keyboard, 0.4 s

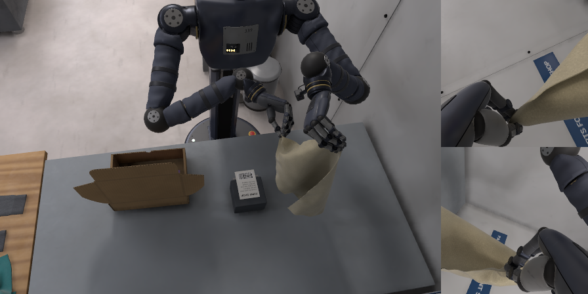R 215 844 530, 9 25 -96, 99 -13 6, 0, tips 14 43 124, 21 49 125, 7 51 128, -13 47 122, -28 49 109. L 303 677 388, 62 27 -73, 75 4 66, 0, tips 12 -40 124, 21 -48 125, 5 -50 125, -12 -47 121, -28 -49 110. Base. Camera 1196, 2 87 49, 100 -3 0

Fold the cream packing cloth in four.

R> a1 r27 w21 i9 q10 L> d4 f7 s5 i7 e9 j3
